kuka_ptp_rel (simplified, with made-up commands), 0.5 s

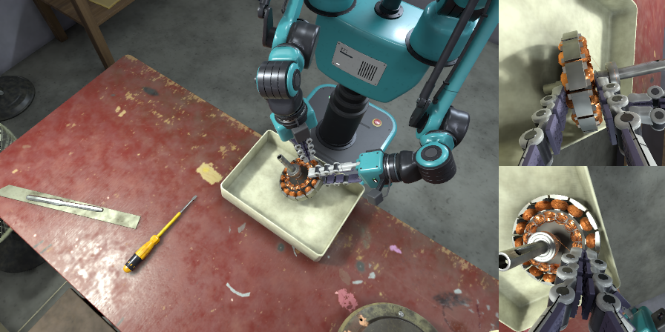R joints -16 42 124 20 93 141, 581 74 124, -15 31 -94, -81 51 30, 0. L joints 16 47 156 54 83 5, 589 126 79, 33 -74 -59, 25 -54 81, 31. Torso joints 120. Camera 999 206 830, -39 -28 -88, -59 80 0

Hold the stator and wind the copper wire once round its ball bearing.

R: PTP_REL {A1 0.23, A2 2.86, A3 -2.18, A4 0.27, A5 0.19, A6 16.03}
R: GRIP(0.4)
L: GRIP(0.1)
